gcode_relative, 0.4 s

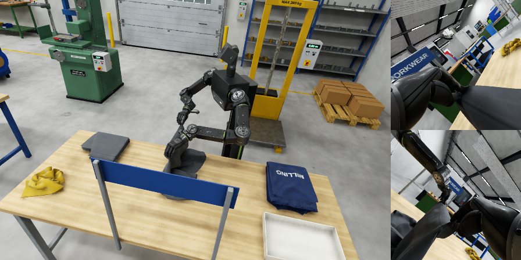R 441 119 272, 43 55 -71, 44 56 70, 0, tips 13 39 102, 17 49 106, 3 47 104, -11 43 102, -23 44 92. L 617 396 274, 47 18 -86, -80 -32 -50, 0, tips 13 -38 102, 17 -49 106, 3 -46 104, -11 -42 102, -23 -44 92. Base. Camera 859 1329 1155, -32 -74 -58, -93 35 7

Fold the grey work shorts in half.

T1 G91 G1 X0.7 Y-0.9 Z-0.4 A-0.1 B-0.1 C0.0 S0.0
T2 G91 G1 X0.5 Y-1.1 Z0.1
M100 (base) 55.9 -35.3 0.1
